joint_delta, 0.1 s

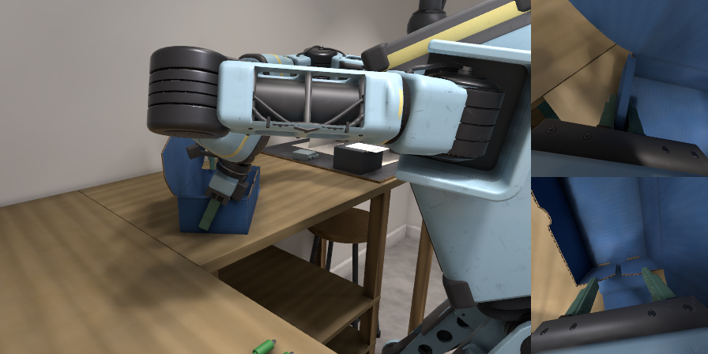R joints 123 17 -102 82 100 -82 -44, 542 -59 88, 0 0 -100, 95 31 0, 76. L joints 122 33 -112 119 62 -79 108, 488 155 27, 41 15 -90, 29 -96 -3, 14. Torso joints 431. Base. Camera 92 812 359, 35 -89 -30, -93 -37 0

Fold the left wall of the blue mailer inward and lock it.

R495501496502495504493499 L500499498501495498503499 B500500500
